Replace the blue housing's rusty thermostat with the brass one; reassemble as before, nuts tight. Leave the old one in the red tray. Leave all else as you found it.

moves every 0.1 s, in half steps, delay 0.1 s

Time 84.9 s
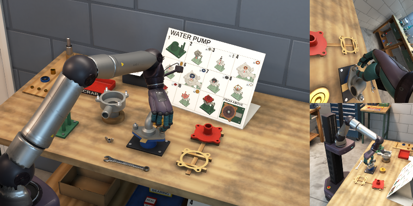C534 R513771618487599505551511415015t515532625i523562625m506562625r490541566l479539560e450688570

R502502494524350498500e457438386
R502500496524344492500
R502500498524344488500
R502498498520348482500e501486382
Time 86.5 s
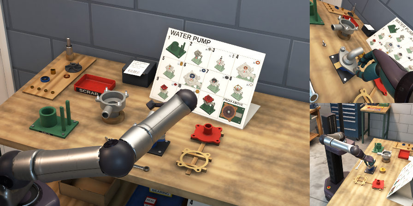C534 R515772619485599507472489595016t517531625i524562626m506562625r490541566l479539560e483728520

R498500502522422508500
R498500502520428508500
R498500500514448508500i500498499
R498498500506476504500
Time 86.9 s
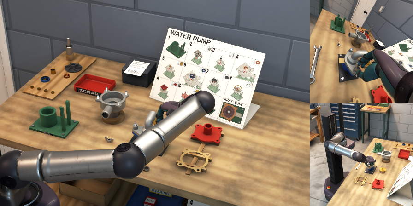C534 R515772619477597511437477574014t515532624i524562626m506562625r490541566l479539560e488737533

R496488498494516498500i500498499
R496476498486546494500e486462442
R496466498480566492500e474440422
R496466498480574492500t499500500i500500499e466428424
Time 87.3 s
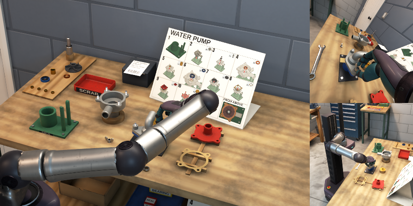C534 R515770619478597510443479579013t514532624i524560625m506562625r490541566l479539560e486733527

R496474498480576490500t501499500i500502500e458420428
R496482498482578488500i500502501
R494488498484578486500
R494492498484582488500
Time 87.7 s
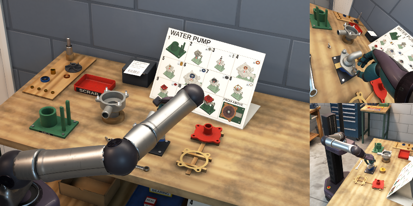C534 R515766619487599506480492598015t515532624i524562625m506562625r490541566l479539560e478719517

R494494496484600492500
R496496496486620494500
R494498494488634500500e358326575
R494500494490640504500
